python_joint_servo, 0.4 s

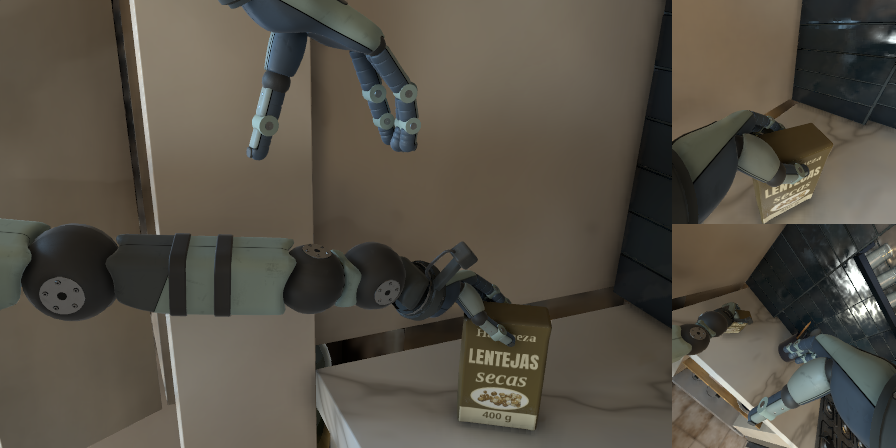R joints 156 -6 42 61 56 -49 -20, 552 -38 273, 0 0 -100, 100 0 0, 81, tips 13 -10 103, 18 89 104, 3 90 105, -11 90 102. L joints 90 -14 -3 12 21 -19 73, 824 106 -16, 66 -42 -62, -54 -84 -1, 43, tips 13 -12 105, 18 -68 105, 3 -68 105, -10 -68 102. Torso joints 753. Camera 407 -459 392, 31 87 -38, 94 -34 0
right.servo_j([2.721, -0.101, 0.726, 1.070, 0.973, -0.848, -0.356])
right.gripper.move(0.081)
right.move_thumb(0.013, -0.010, 0.103)
right.move_index(0.018, 0.089, 0.104)
right.move_middle(0.003, 0.090, 0.105)
right.move_ring(-0.011, 0.090, 0.102)
left.servo_j([1.567, -0.239, -0.061, 0.213, 0.363, -0.327, 1.274])
left.gripper.move(0.043)
left.move_thumb(0.013, -0.012, 0.105)
left.move_index(0.018, -0.068, 0.105)
left.move_middle(0.003, -0.068, 0.105)
left.move_ring(-0.010, -0.068, 0.102)
torso.move(0.753)

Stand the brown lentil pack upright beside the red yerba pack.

right.servo_j([2.723, -0.090, 0.739, 1.093, 0.974, -0.829, -0.347])
left.servo_j([1.661, -0.242, -0.050, 0.362, 0.353, -0.278, 1.306])
left.gripper.move(0.028)
left.move_thumb(0.015, -0.044, 0.095)
left.move_index(0.017, -0.049, 0.101)
left.move_middle(0.003, -0.059, 0.103)
left.move_ring(-0.010, -0.064, 0.101)
torso.move(0.756)
